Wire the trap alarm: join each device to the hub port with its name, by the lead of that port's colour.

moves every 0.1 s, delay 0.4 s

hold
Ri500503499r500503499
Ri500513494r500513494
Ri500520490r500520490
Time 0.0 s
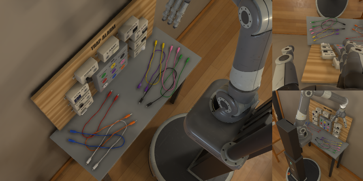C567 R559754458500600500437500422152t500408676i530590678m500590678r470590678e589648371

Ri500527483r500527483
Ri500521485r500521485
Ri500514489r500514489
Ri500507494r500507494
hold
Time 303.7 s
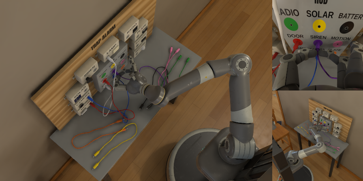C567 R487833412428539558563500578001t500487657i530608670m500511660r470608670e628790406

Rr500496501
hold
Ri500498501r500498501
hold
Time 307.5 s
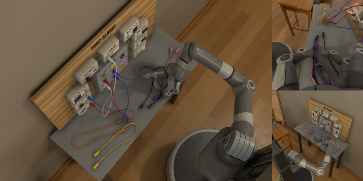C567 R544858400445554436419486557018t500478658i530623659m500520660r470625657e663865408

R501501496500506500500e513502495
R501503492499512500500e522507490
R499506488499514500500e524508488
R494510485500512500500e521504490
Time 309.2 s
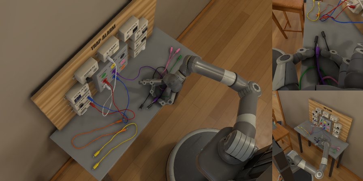C567 R539867392434554447431486571018t500478658i530623659m500519660r470625656e672867404

Rt500504500m500500499
Rt500505499m500500499
Rt500505499
Rt500505499
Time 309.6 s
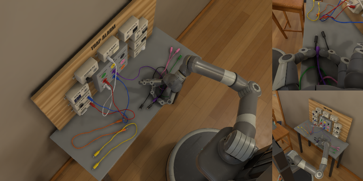C567 R539867392434554447431486571008t500483658i530622659m500514661r470625657e672867404

Rt500505499
Rt500503498i500502498m500494497r500498502
Rt500506495i500499501m500487493r500493506
Rt500510493i500495504m500480489r500493506
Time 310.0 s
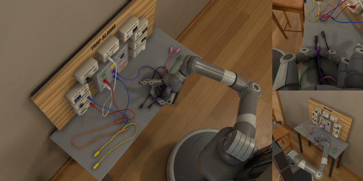C567 R539867392434554447431486571007t500486659i530622659m500516661r470625656e672867404

Rt500512492i500492506m500479488r500493506
R500501499i500491507r500492506
Ri500492506r500492506
Ri500492505r500492506
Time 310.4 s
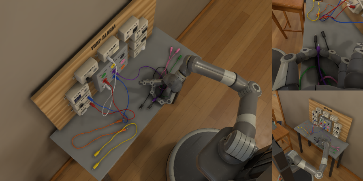C567 R539867392434554447431486571006t500487659i530621661m500516661r470623659e672867404

Ri500496503r500492506
Ri500496502
Ri500496502r500492506
R500496499t500517488i500498501m500472482
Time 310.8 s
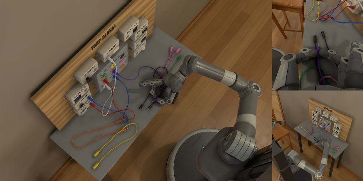C567 R539867392434554448432485571005t500486659i530611668m500515661r470619661e672867404

R500488500t500518487i500496502m500471480
R500477501499502499500t500519486i500496502m500470479r500492505
R499468501499506499500t500518487i500495502m500472481r500492505
R499465501499508498500t500515490i500494503m500476485r500492505
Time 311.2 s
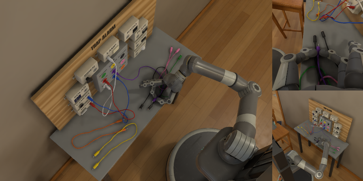C567 R539867392434554448432485571005t500486659i530604672m500515661r470617663e672867404

R498466502500511498500t500512492i500492504m500481489r500492505
R497470502500512499500t500510493m500484491r500492505
R498478501500510499500t500512492i500497501m500481489r500493503e507483500
R499487501500507499500t500514491m500478487r500497501
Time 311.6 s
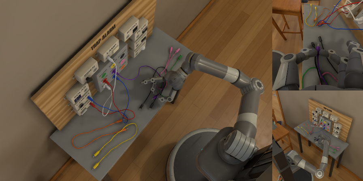C567 R538856392432555451436487575005t500486659i530600674m500515661r470607670e673860406

R499494500t500515489m500476484r500498500
Rt500517488i500501499m500473482r500497501
Rt500519487m500471480
Rt500520486m500470479
